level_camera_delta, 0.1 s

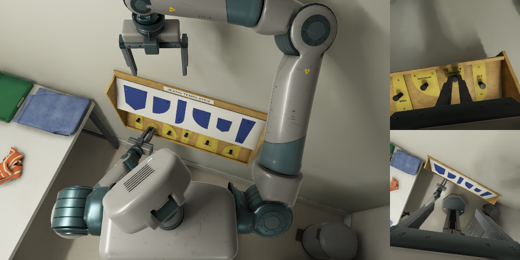R -100 642 455, 0 100 0, 100 0 1, 128. L -238 1366 582, 28 47 84, -95 0 32, 17. Camera 2142, 0 92 39, 100 0 0

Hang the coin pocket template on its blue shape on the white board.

R500500500 L497495493500500500483
